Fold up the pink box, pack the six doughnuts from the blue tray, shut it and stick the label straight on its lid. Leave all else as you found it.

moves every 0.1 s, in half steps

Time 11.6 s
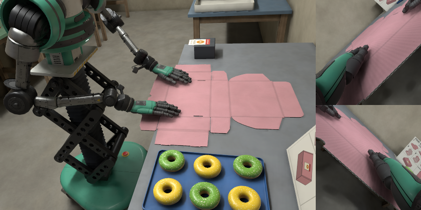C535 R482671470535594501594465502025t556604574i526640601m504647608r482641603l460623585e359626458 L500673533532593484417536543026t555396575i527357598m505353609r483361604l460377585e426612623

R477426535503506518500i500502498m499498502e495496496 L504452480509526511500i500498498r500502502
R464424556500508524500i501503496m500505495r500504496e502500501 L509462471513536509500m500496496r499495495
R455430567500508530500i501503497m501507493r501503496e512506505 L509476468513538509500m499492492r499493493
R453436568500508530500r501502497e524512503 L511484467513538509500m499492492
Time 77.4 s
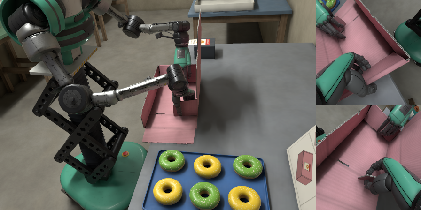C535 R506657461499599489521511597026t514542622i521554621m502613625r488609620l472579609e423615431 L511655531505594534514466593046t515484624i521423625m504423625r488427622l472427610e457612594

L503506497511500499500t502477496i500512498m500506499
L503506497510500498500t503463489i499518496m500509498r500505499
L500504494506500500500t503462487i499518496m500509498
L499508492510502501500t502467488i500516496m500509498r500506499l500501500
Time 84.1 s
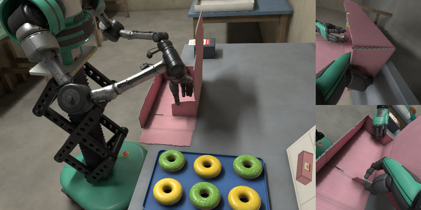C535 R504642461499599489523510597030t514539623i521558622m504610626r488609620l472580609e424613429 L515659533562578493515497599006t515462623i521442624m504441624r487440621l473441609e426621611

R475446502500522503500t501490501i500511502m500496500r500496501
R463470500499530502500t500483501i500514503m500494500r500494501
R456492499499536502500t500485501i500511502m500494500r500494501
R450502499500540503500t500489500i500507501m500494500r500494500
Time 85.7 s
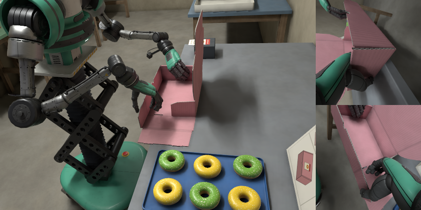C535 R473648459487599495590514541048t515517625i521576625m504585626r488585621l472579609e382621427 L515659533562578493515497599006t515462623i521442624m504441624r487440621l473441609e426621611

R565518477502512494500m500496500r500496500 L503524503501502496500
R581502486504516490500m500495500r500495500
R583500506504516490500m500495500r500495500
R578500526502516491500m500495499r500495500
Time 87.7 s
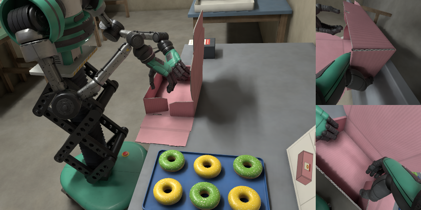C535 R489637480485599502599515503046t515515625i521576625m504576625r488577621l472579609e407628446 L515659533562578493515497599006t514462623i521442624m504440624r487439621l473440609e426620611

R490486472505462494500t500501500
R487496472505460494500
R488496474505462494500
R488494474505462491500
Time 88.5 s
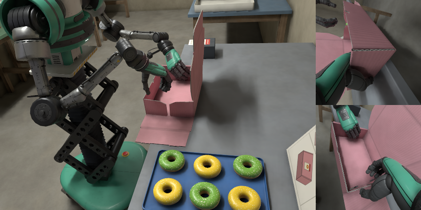C535 R484633469495600504584503555045t515517625i521576625m504576625r488577621l472579609e397624431 L515659533562578493515497599006t514462623i521442624m504440624r487439621l473440609e426621611

R488498474505460494500
R488496474507462492500
R487496472507462492500
R488496471507462492500
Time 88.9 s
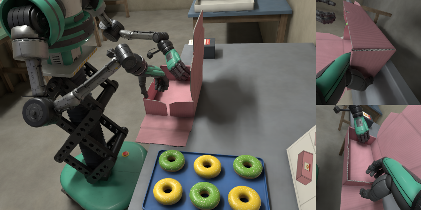C535 R481632463499600507566496575045t515517625i521576625m504576625r488577621l472579609e394621426 L515659533562578493515497599006t514462623i521442624m504440624r487439621l473440609e426621611

R487498470505462494500e498490485
R487500467507462492500e498492487
R486504464509462492500
R483508459511462491500
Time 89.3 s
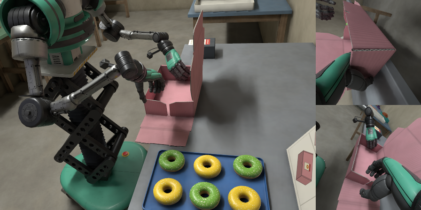C535 R478631456503599513543487589045t515517625i521576625m504576625r488577621l472579609e393619423 L515659533562578493515497599006t514462623i521442624m504440624r487439621l473440609e426621611

R481514452514466491500
R476524439519472490500
R473538428525478490500
R471552421531488490500
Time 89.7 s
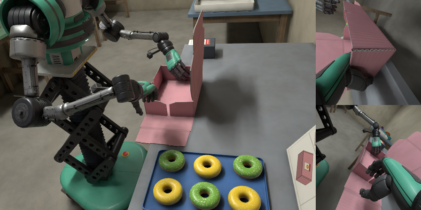C535 R473636444507596528524471593045t515517625i521576625m504576625r488577621l472579609e389618421 L515659533562578493515497599006t514462623i521442624m504440624r487439621l473440609e426621611

R471560418535494491500
R472560422534498492500
R477550435527500494500e495488485
R489530464514500496500e496486483
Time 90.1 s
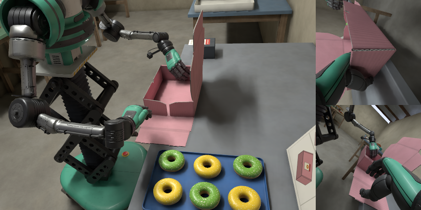C535 R467646430512587548522450584045t515517625i521576625m504576625r488577621l472579609e386618421 L515659532562578493515497599006t514462623i521442624m504440624r487439621l473440609e426621611

R498512487
R503504500499500502500
hold
hold
hold
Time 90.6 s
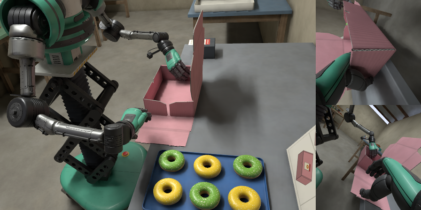C535 R467647429512587548522450584045t515517625i521576625m504576625r488577621l472579609e386616420 L515659532562578493515497599006t514462623i521442624m504440624r487439621l473440609e426620611

hold
R503502503
hold
R502502501
R502502501
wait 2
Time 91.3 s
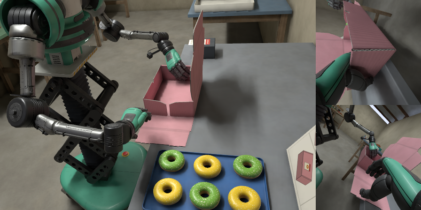C535 R467647430512587548522450584045t515517625i521576625m504576625r488577621l472579609e386616420 L515659533562578493515497599006t514462623i521442624m504440624r487439621l473440609e426620611

R495522503500502500500
R486548507500504500500
R482568511500508500500
R484570512500508500500
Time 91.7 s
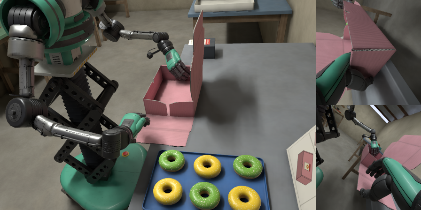C535 R465654431514587548524450583045t515517625i521576625m504576625r488577621l472579609e383618423 L515659533562578493515497599006t514462623i521442624m504440624r487439621l473440609e426620611

R497554519500506500500
R517528529
R526498528
R521476521499500502500
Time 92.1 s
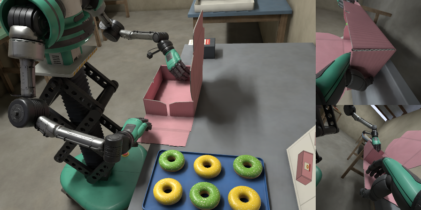C535 R466660435515587548526450583045t515517625i521576625m504576625r488577621l472579609e383620426 L515659533562578493515497599006t514462623i521442624m504440624r487439621l473440609e426620611

R521454516492500503500
R524438515482500505500t500501499
R534426519474500509500
R544424526469502510500t499502499
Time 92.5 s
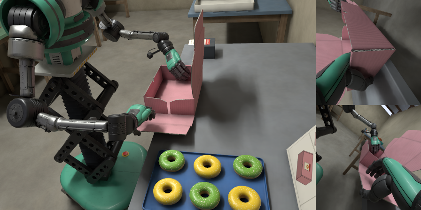C535 R471649438512592538527460588046t516516624i521576625m504576625r488577621l472579609e384618423 L515659533563578493515497599006t514462623i521442624m504441624r487440621l473441609e426620611

R553426536467502511500t499503500
R557432545467500511500
R559440554474500509500t499504500
R559446557485500505500
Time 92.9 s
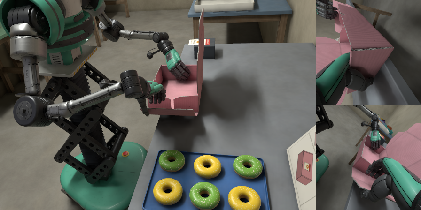C535 R481634446505599516530483594045t516516624i521576625m504576625r488577621l472579609e396614417 L515659533563577493515497599006t515464623i521443624m504441624r487440621l473441609e426620611

R554454566493500502500t499504500
R546460572t499503500
R535470576
R527480575
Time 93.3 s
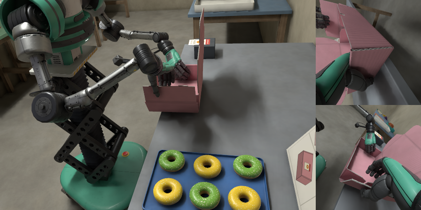C535 R490625460503599513530487595044t515517624i521576625m504576625r488577621l472579609e408613420 L515659533563577493515497599006t515464623i521443624m504441624r487440621l473441609e426620611

R515480537504500498500
R505472483511502496500
R496468432518502495500t500502500
R490474409521500494500
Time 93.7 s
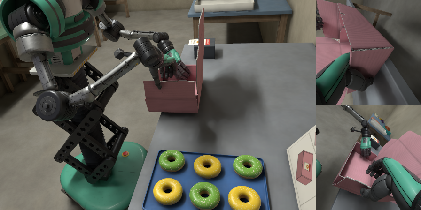C535 R491619460506598519530480593043t514518624i521576625m504576625r488577621l472579609e410613420 L515659533563577493515497599006t514463623i521443624m504441624r487440621l473441609e426620611

R487490400519498493500
R484508398519498493500
R482522396521500494500t501499500
R482526396521500494500t501498500
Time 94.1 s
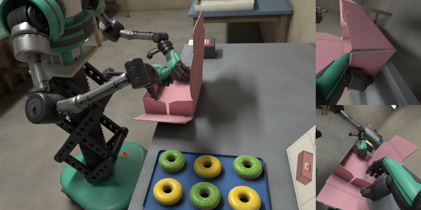C535 R488619440511594533528465589042t515519624i521576625m504576625r488577621l472579609e404611416 L515659532563577493515497599006t514463623i521442624m504441624r487440621l473441609e426621611

R481526403520500496500
R485522415517500496500t500499500e492482479
R491516444511500496500e494480479
R498508475
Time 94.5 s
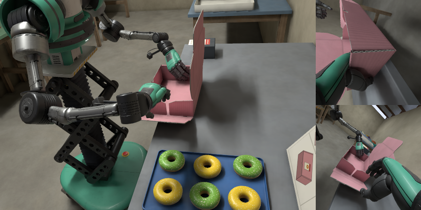C535 R484623423514588545527453584044t515518624i521576625m504576625r488577621l472579609e401609413 L515659532563577493515497599006t514463623i521442624m504441624r487440621l473441609e426621611

hold
hold
hold
R486534495503496500500
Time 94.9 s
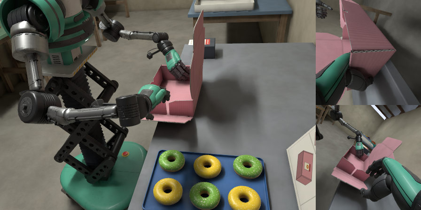C535 R484623422514588545527453584044t515518624i521576625m504576625r488577621l472579609e401608413 L515659532563577493515497599006t514462623i521442624m504440624r487440621l473441609e426621611

R468566491507492498500
R458590487510492498500e472510502
R461592484511492496500e476502497
R474590488513494498500e496504502
